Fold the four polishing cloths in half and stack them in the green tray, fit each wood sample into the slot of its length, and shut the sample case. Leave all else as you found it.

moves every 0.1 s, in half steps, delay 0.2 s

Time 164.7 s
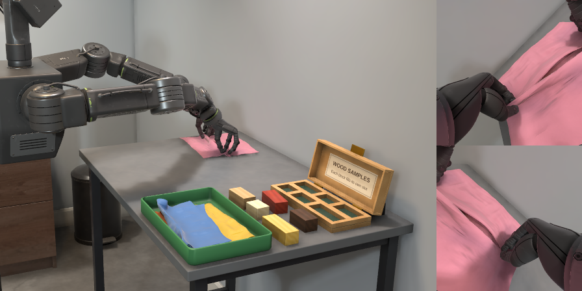C517 R509649734501600501592498539004t513527604i517536603m504551604r490542602l477543592e467587653 L492649776502600501408502461007t513473604i517459605m504448604r490456602l477455592e398583767

Rt505530484i497484491m500493498r500498500l500498500 Li498520490
Rt507524487i497484491m500495499r500497500l500497500 Lt504468483i498521489m500505499r500502500l500502500
Rm500494498 Lt503468482l500502500
Rm500493498 Lt503467482i497522488m500505499r500503500l500503500
Rt507520488 Lt503466481r500503499
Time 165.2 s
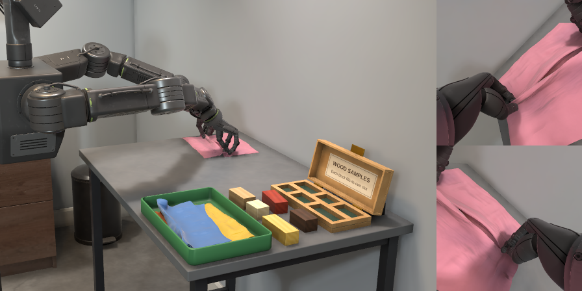C517 R509650734502600501592498539000t510542599i517533602m504546603r490540602l477542592e467588653 L492649776502600501408502461001t514470604i517458605m503454602r490458603l477456592e397583767

Rm501493497 Lm501505498l501502500
Rt507521488i498488492
R500500500 L500500500
Lr500501500
hold
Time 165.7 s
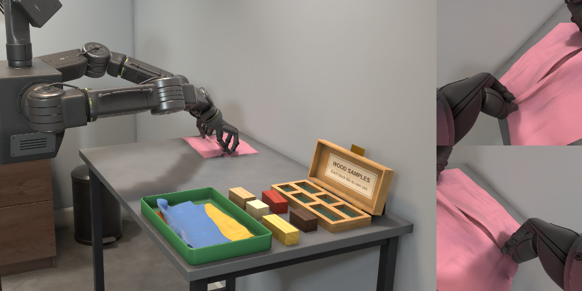C517 R509649734502600501592498539000t510542599i517532602m504546603r490539602l477540592e467588654 L492649776502600501408502461000t515470604i518458605m504455603r489461602l477460592e397583767

hold
R498500498 Lt503466481
Rm500492497
Lm500504498
R500496498 L498500498
R500492498 L498496498
R500488498 L498490498
R498482498 L498484498
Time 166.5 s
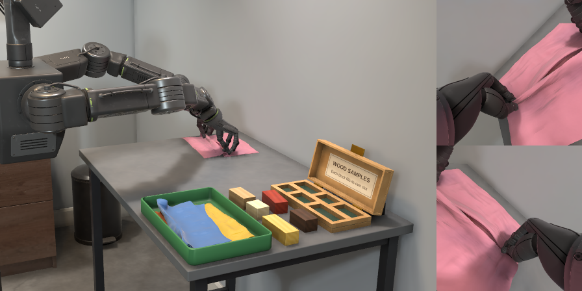C517 R509649735502600501592498539000t510543600i517533601m503546604r490538602l477540592e467587653 L492649776502600501408502461000t515469604i518458605m504456603r489461602l477460592e397582767

R498476498 L498478498
R496470498 L498472498
R498468498 L498472498
R498470498 L498472498
R498472498 L498474498
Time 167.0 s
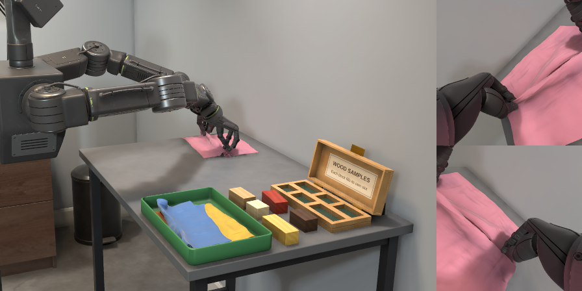C517 R510647735502600501592498539000t510543600i517533601m503546604r490538602l477540592e467585653 L492646776502600501408502461000t515469604i518458606m504456603r489462602l477460592e397581767

R498478496i499491494r500503500l500501500 L498478498
R498482496t505515491i500494497m501494497r500504500l500504500 L498482498
Rt503508496i501498499m500496498 L498488498
R498492498t502500500i502502501m500498500
Rt501492503i502505502m500500501
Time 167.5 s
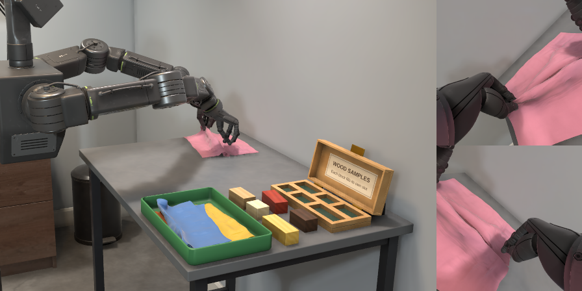C517 R509641735502600501592498539000t510543600i517533602m503546604r490540602l477541592e467583652 L492641776502600501408502461000t515469604i518458606m504456603r489462602l477460592e396579768

hold
Rt501494502
Rt501496501
Rm500499499
Rt501494502i501504502m500502500r499503501l499503501
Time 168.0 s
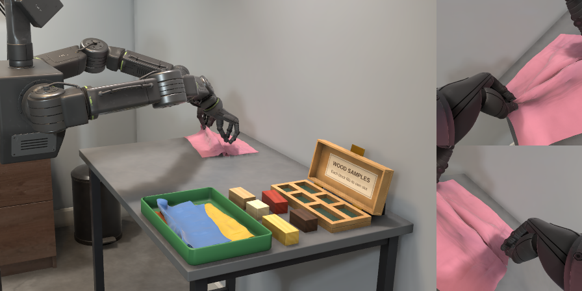C517 R509641735502600501592498539000t510538601i519538604m503547606r490542602l477544592e467582652 L492641776502600501408502461000t515469604i518458606m504456603r489462602l477460592e396579768

Rt501479505i502519505m500515503r499514503l497513502
R496500496t499462504i502538504m500533502r499537502l497530500
R494500496500500502500t501460500i502541500m500536500r499540499l500534496
R494500496i499530497r501530497l502526495
R492500496498500504500t502485497i497516496m500513497l502513496
R490500495r501506498l502507497
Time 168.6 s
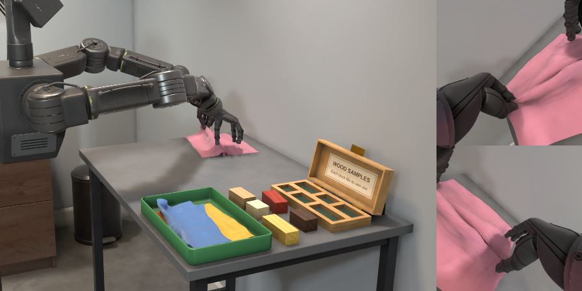C517 R509641735502600501592498539054t509506606i521571609m503575608r488573605l473570593e467582652 L492641776502600501408502461000t515469604i518458606m504456603r489462602l477460592e396579768

R490500495498498504500t501498500l501505497
R490500495
R490500493498500504500t501500501i499505499
R490502493498500504500
R490502493498500504500
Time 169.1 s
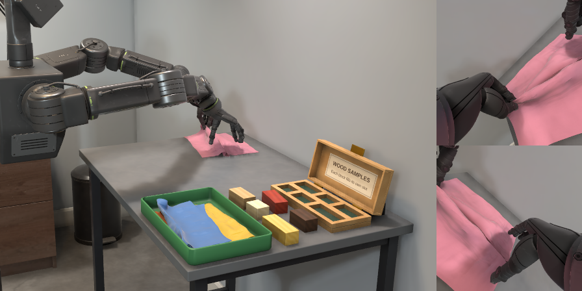C517 R508641734499600500592501540081t512491604i518583606m503588605r489588602l477584588e467582652 L492641776502600501408502461000t515469604i518458606m504456603r489462602l477460592e396579768

R490502495500500504500
R490500495500500504500
R490500495500500504500
R490500493498500504500
R490500493498500504500
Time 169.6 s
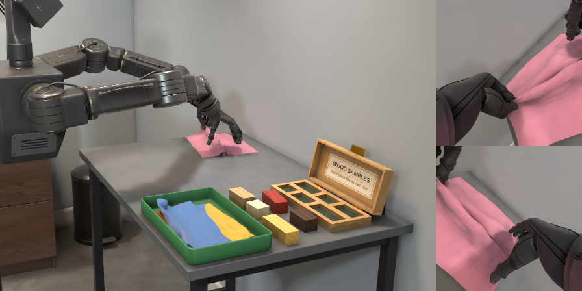C517 R506642734497600499592504540081t512492604i517587605m503588605r489588602l477584588e467582652 L492641776502600501408502461000t515469604i518458606m504456603r489462602l477460592e396579768

R490500493498500504500
R490500493498500504500
R490502493498498504500
R490502495498498504500
R490502495
